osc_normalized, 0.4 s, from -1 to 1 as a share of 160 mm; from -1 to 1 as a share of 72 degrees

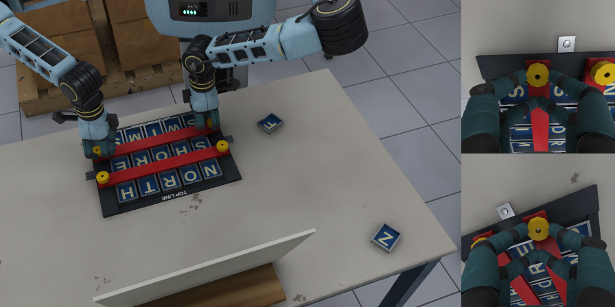R 361 -266 41, 0 0 -100, -100 5 0, 20, tips 19 -17 130, 19 18 130, -19 5 125, -19 -5 125. L 275 -23 40, 0 0 -100, 96 27 0, 20, tips 19 17 130, 19 -19 130, -19 -5 126, -19 4 126. Base. Camera 1066 32 900, -63 1 -78, 1 100 0

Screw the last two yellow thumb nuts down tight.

[0.080, -0.058, -0.001, 0.001, 0.001, -0.678, 0.91, 0.000, 0.000, 0.000, 0.000, 0.000, 0.000, 0.000, 0.000, 0.000, 0.000, 0.000, 0.000, -0.088, 0.033, 0.000, 0.000, -0.003, -0.671, 0.92, 0.000, 0.000, 0.000, 0.000, 0.002, -0.010, 0.000, 0.000, 0.000, 0.000, 0.000, 0.000, 0.000, -0.002, 0.000]
